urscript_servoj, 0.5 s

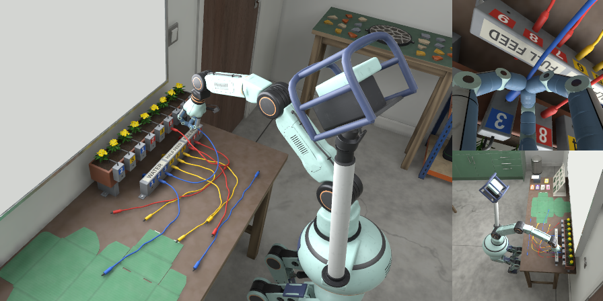R joints 16 37 62 8 56 -110, 645 -163 115, 25 0 -97, -2 100 0, 0, tips 0 -10 133, 3 4 133, -7 5 133. Torso joints 137. Base. Camera -55 1090 1228, 29 -70 -65, -89 -44 8
servoj([0.2762, 0.6448, 1.0870, 0.1478, 0.9787, -1.9257])
rq_move(255)
set_thumb([0.000, -0.010, 0.133])
set_index([0.003, 0.004, 0.133])
set_middle([-0.007, 0.005, 0.133])
set_torso([0.137])
set_base([0.000, 0.000, 0.0000])

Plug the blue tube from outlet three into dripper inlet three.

servoj([0.2794, 0.6277, 1.1384, 0.1843, 0.8697, -1.9566])
rq_move(199)
set_thumb([0.000, 0.014, 0.109])
set_index([-0.027, -0.016, 0.090])
set_middle([0.022, -0.012, 0.095])
